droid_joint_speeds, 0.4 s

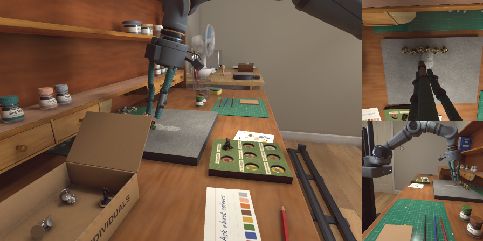R joints 30 -26 47 59 -13 70 -67, 737 -82 74, 25 8 -96, 65 -75 10, 24. Torso joints 604. Base. Camera 489 464 245, 28 -90 -32, -96 -29 -2

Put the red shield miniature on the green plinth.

[-0.01, 0.00, 0.11, 0.00, 0.04, -0.12, 0.06, 0.81, 0.000, 0.000, 0.000, 0.000]
